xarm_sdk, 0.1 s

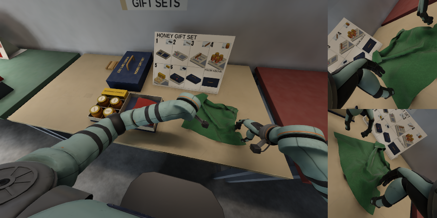R 414 -246 52, 0 0 -100, 97 25 0, 42, tips 13 12 105, 18 67 105, 4 67 105. L 466 -36 55, 0 0 -100, -95 30 0, 43, tips 13 -12 105, 17 -67 105, 3 -67 105. Base. Camera 162 17 512, 56 16 -81, 22 -97 -4
right.set_servo_cartesian([413.8, -245.7, 52.4, -179.9, 0.2, 104.4])
right.set_gripper_position(447)
right.move_thumb(12.6, 11.6, 104.7)
right.move_index(17.6, 66.7, 105.2)
right.move_middle(3.6, 66.5, 105.3)
left.set_servo_cartesian([466.0, -36.0, 55.2, -179.8, -0.2, -107.4])
left.set_gripper_position(450)
left.move_thumb(12.8, -11.8, 104.7)
left.move_index(17.4, -67.2, 105.2)
left.move_middle(3.3, -67.1, 105.3)
base.move(0.0, 0.0, 0.0)

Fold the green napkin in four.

right.set_servo_cartesian([413.1, -243.4, 48.8, -179.9, 0.1, 104.4])
right.set_gripper_position(445)
right.move_thumb(12.5, 11.3, 104.7)
right.move_index(17.6, 66.5, 105.2)
right.move_middle(3.6, 66.9, 105.2)
left.set_servo_cartesian([451.4, -33.9, 48.1, -179.9, 0.1, -102.0])
left.set_gripper_position(445)
left.move_thumb(12.7, -11.6, 104.6)
left.move_index(17.4, -67.0, 105.2)
left.move_middle(3.6, -67.5, 105.0)
